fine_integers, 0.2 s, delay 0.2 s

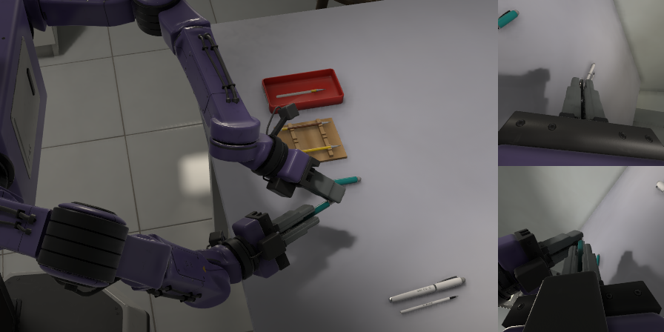R 583 -179 895, 85 53 -1, 34 -55 -76, 10. L 633 -139 903, 78 -11 -61, 41 -65 64, 9. Camera 423 -1019 1983, 5 66 -75, 100 -8 -1
58336,-17898,89519,-17253,2672,-13137,1046,63298,-13890,90297,22746,9675,10409,874

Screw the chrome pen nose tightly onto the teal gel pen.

58319,-17882,89599,-12173,10306,-4796,7,63230,-13905,90331,22743,9702,10424,0
